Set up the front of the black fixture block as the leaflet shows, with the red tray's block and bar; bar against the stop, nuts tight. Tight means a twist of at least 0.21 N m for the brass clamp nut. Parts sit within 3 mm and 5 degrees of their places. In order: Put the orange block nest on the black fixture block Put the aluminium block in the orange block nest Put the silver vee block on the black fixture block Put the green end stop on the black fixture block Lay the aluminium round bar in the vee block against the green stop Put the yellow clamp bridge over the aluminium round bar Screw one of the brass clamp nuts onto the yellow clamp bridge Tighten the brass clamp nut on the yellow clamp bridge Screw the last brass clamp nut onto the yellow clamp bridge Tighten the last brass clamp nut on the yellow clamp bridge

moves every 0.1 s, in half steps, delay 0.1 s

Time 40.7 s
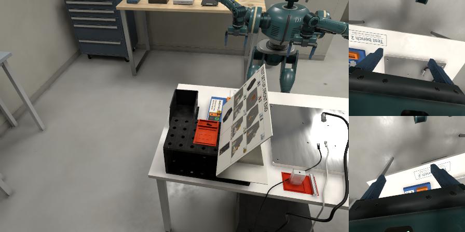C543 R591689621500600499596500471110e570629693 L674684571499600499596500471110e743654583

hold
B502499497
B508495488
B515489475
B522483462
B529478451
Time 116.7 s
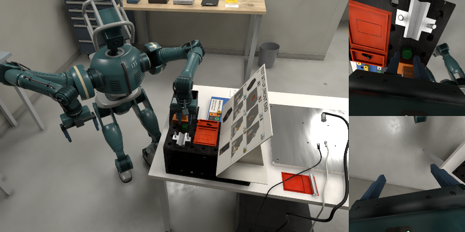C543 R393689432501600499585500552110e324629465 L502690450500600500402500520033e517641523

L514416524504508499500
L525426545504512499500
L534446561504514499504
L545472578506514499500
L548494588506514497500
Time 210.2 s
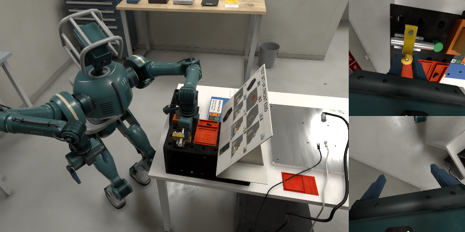C543 R414689384501600500568500574110e339629397 L505692430500600499535501594025e512654503

hold
hold
L500500500500504500515
L500500500500504500513
hold
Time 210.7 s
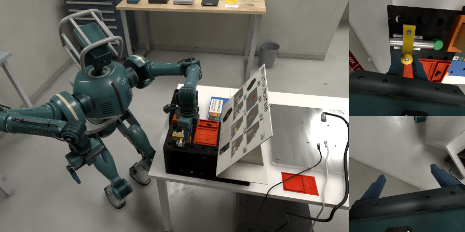C543 R414689384501600500568500574110e339629397 L505692430500600499537501593036e512654503

hold
hold
hold
L500484500
L500468502500496500500
L501458508500482498500e493470507
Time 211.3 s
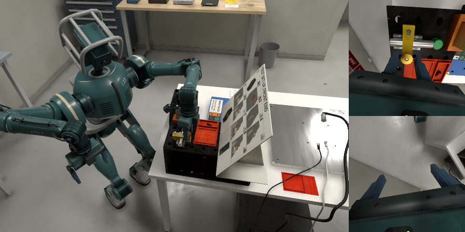C543 R414689384501600500568500574110e339629397 L505688430500600499537501593038e512653502

L507458517499466496500e493456519
L511454531499446496500e497456531
L513454544499430496500e501460542
L518458560501424494500e501454557
L520464572501422494504e502458564
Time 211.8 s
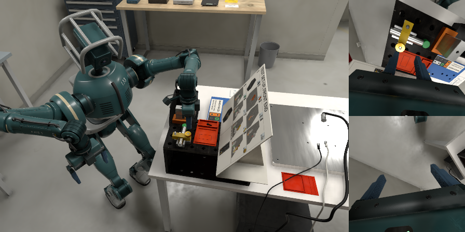C543 R414689384501600500568500574110e339629397 L507678438504600500493501600038e511641512

L521474580501420496500e507472570
L524484585503420495500e506478574
L527490593505422495500e504482578
L528496597505422495500e501486583
L528506599506422497500e501494583
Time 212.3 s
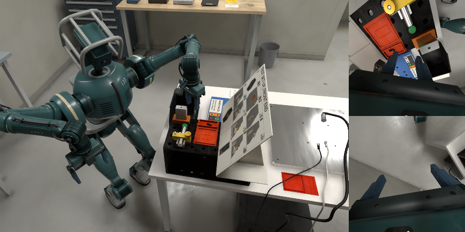C543 R414689384501600500568500574110e339629397 L513672462506600506427501569042e512635533

L530514599506422497500e503506583
L532522598506422497500e505518582
L534528600506420499500e503528583
L538536597506420501500e500534579
L541542595506422501500
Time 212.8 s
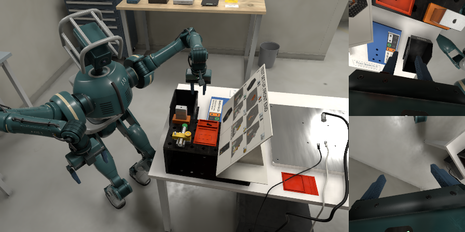C543 R414689384501600500568500573110e339629397 L521678489500599513400500501042e513640556

L543546590506424501500
L546550586506424501505
L551554577506424501500
L554560572507422503500
L559564564505422503497
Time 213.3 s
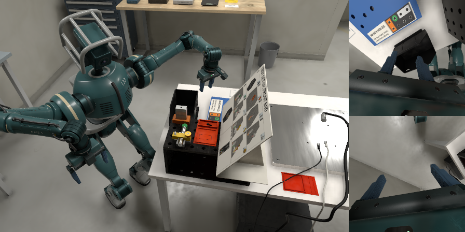C543 R414689384501600500568500574110e339629397 L534692512487598514425500434047e511654573

L563566551505424503500e496530523
L566566536505424503500e501516506
L568562520503426504500
L567560500501428504500
L564556480500428502500
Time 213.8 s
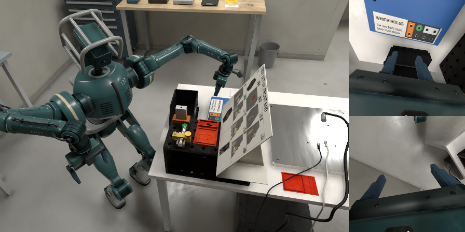C543 R414689385501600499568500574110e339629397 L553711522475597501494500400044e513660573

L562552458500426502500e525510452
L562548442498426502500e529522443
L559548428496424503500e528522437
L556546418496422503500e524516433
L551542415496424501500e519516438
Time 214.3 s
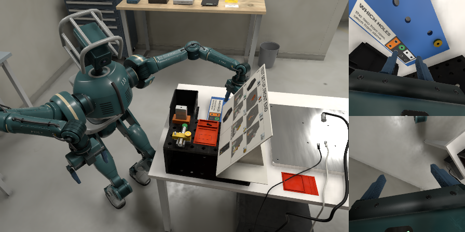C543 R414689384501600499568500574110e339629397 L569725508476596483562501421044e520664557

L546542418494426501500e514518447
L536542432494436501500e508516460
L526540447496450501500
L514536463496470499500
L507532479
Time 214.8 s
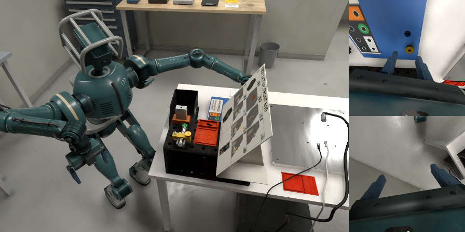C543 R414689384501600500568500574110e339629397 L578736492488595470593500463044e522669547

L503520491
L501506496500500500500
hold
hold
hold
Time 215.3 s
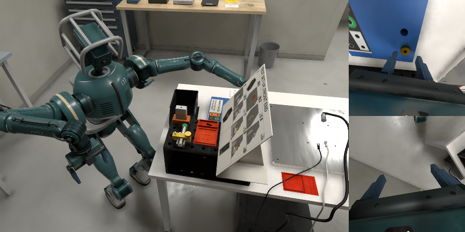C543 R414689384501600499568500574110e339629397 L578738491488595470593500463044e523670546

L494510499500500500495
L489520498
L492526499
L498524500
L500520500
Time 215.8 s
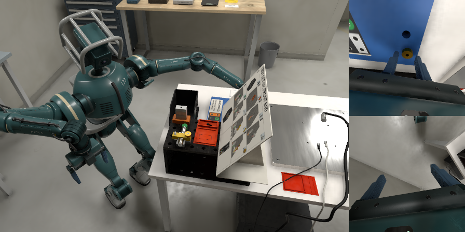C543 R414689384501600500568500574110e339629397 L577743491488595470593500463039e523672546

L500516500
hold
L500502500
L500500500500500500474
hold
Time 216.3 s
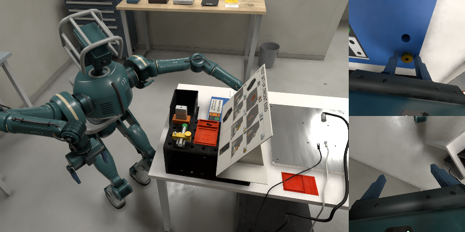C543 R414689384501600500568500574110e339629397 L577745491488595470593500463037e523673546

hold
hold
hold
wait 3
L498490502
L495480507500502500500
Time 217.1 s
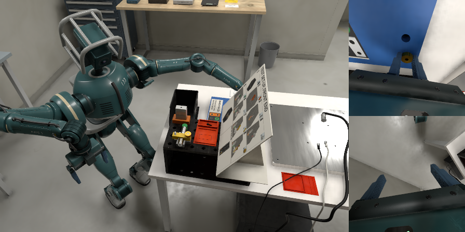C543 R414689384501600500568500574110e339629397 L577745491488595470593500463025e523672546

L485468521500506500500
L475458532500510500500
L463444544500514500500
L451434550500516502500
L443426548500516502500
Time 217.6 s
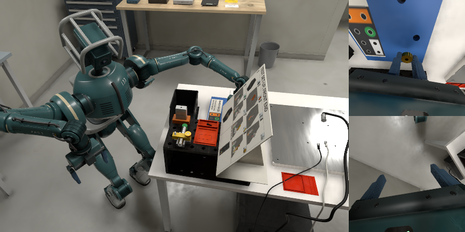C543 R414689384501600500568500574110e339629397 L567730502485595471588500453025e519666561

L435420539500516502500
L431416525500518502500
L431412515500516502500
L431412501500516502500
L431414487500516502500e488480514
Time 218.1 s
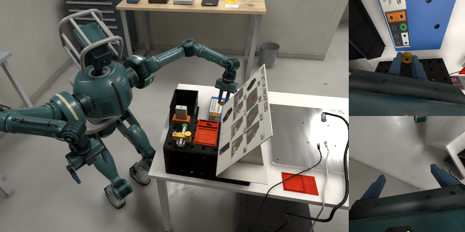C543 R414689385501600500568500573110e339629397 L549707506481595474580499440025e512664576

L431416473500516502500
L431418462500516502500
L432422454500514502500
L435428446500514502500
L437434437500516500500
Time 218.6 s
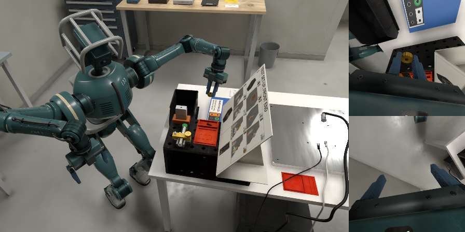C543 R414689385501600499568500574110e339629397 L533688495478595477572500431025e512656572

L438438431500516500500
L439444425500516500500e506446438
L441452420498516502500e503446433
L442460414498516502500
L443468412498516500500
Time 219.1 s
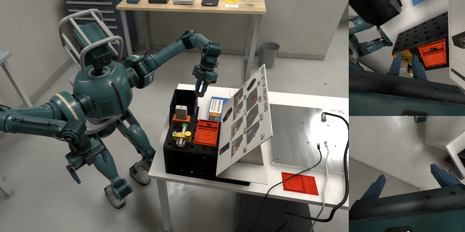C543 R414689384501600499568500574110e339629397 L515673472474595481560500420025e514642555

L443476410500516500500
L443484408500516500500
L444498406498518500500
L445510408498518500500e486482409
L447524411498520500500
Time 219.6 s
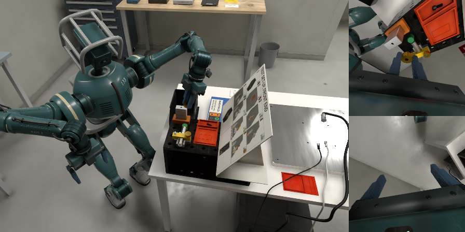C543 R414689384501600499568500574110e339629397 L500672447471595486545500411025e512635530

L449538419500520500500
L458548438498518500500
L469552456498516500500
L480544475498512500500
L488534488500506500500
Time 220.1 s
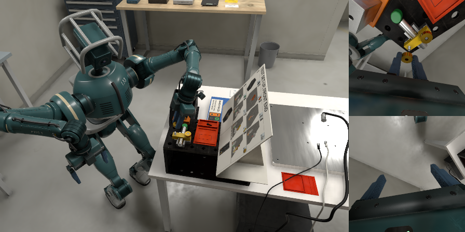C543 R414689384501600499568500574110e339629397 L491684433469594490532500405025e510639514

L495520497
L498510498500502500500
L500502500
hold
hold
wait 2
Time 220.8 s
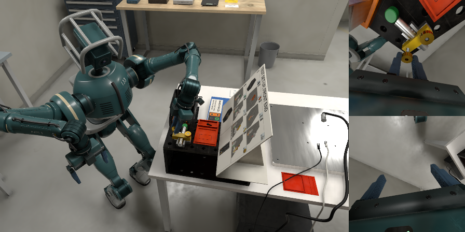C543 R414689384501600500568500574110e339629397 L491686433469594490531500405025e511640513

L500504500
L502508500
L502510500
L500510500
L500510500
L500510500
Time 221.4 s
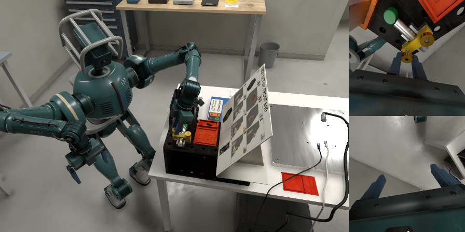C543 R414689384501600500568500574110e339629397 L491688433469594490531500405025e511641513

L500510500
L500508500
hold
L500502500
hold
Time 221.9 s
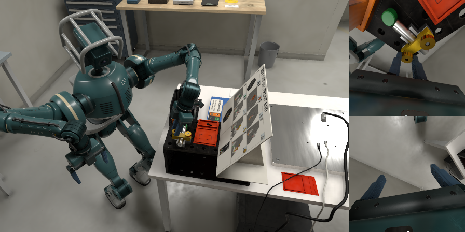C543 R414689384501600499568500574110e339629397 L491690433469595490531500405025e512641513

hold
L500502502500500500515
L500502502500500500513
L500500500
hold
L500500500501500494500
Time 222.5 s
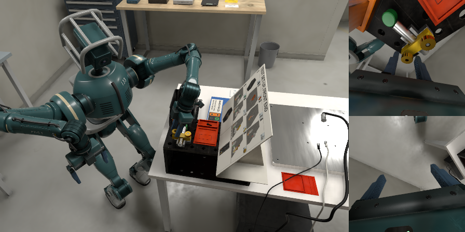C543 R414689384501600500568500574110e339629397 L491690433469595490531500405038e512641513

L500500500503500483500
L500500500508502474500
L500500500509500470500
L502502500509500468500
L502500502509500470500
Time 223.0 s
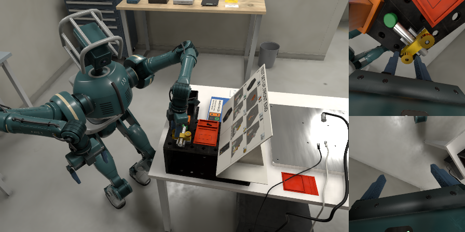C543 R414689384501600499568500574110e339629397 L491690433491600497530500405038e506635509

L500500500507500481500
L500500500503500491500
hold
L500500500
hold
hold
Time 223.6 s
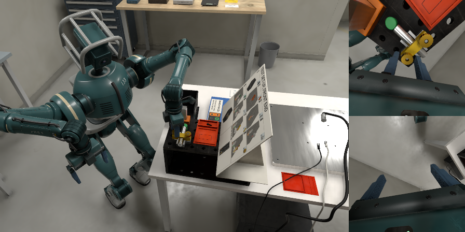C543 R414689384501600499568500574110e339629397 L491690433500600500531500405038e504632507

hold
L500498500500500500475
hold
hold
hold
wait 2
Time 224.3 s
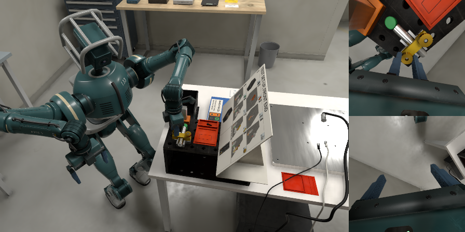C543 R414689384501600499568500574110e339629397 L491690433500600500531500405025e503632507

L500500500500500500490
hold
L500502500
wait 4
L500502500500544500500
L500502500500590500500
L498502500500606502500e512518498
L498502500500608502500
L498502502500610502500
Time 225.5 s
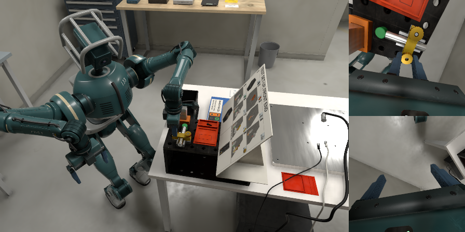C543 R414689384501600499568500574110e339629397 L491690433500600500470500405025e506636506

L498502502500608502500
L498502502500608502500
L498502502502608502500
L498502502502608502500
L498504502500608502500e505514495
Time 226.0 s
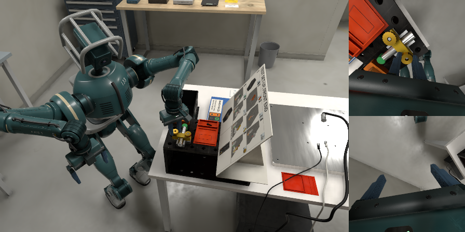C543 R414689384501600500568500574110e339629397 L491690433500600500401500484025e509643505

L498504502500608502500
L498504502502608502500
L498504502502608502500
L498504502502608502500
L498504502502608502500
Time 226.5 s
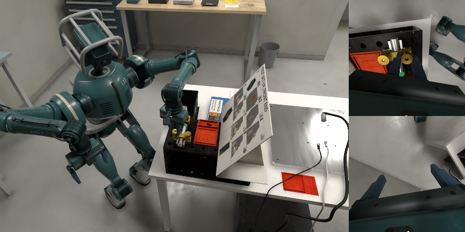C543 R414689384501600500568500574110e339629397 L491690433501600499434501575025e511647504

L498504502502608502500
L498504500502608502500
L498504500502608502500e501510494
L498504500502610502500
L498504500502610502500
